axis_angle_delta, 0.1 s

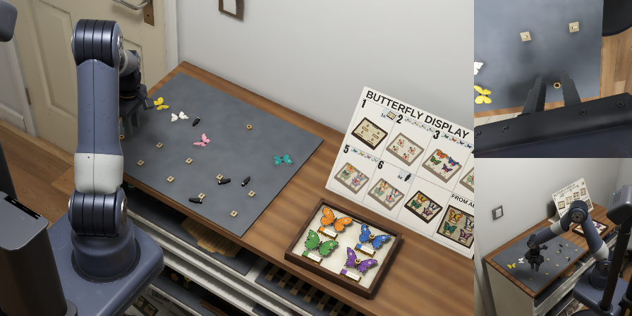R 424 221 81, 0 0 -100, -99 -12 0, 26. Base. Camera -619 -777 1443, 59 37 -72, 55 -83 3

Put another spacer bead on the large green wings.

position: -0.3 3.4 -1.5; rotation: 0.99 0.11 0.02 0.4
